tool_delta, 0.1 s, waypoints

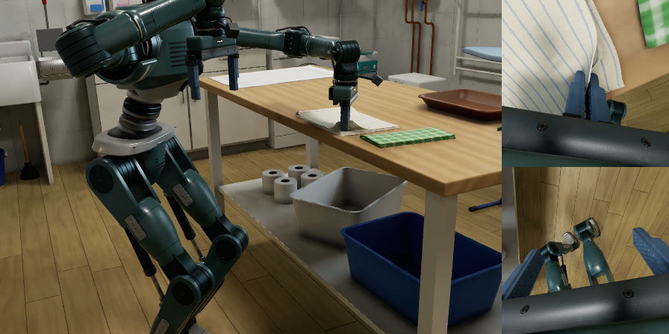R -90 216 1215, 1 100 0, -66 0 -75, 110. L 250 389 1500, -1 100 2, -36 1 -93, 4. Camera 944, -1 31 95, 100 5 0

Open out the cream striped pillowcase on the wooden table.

R500500500500499500500 L493497495499500500502
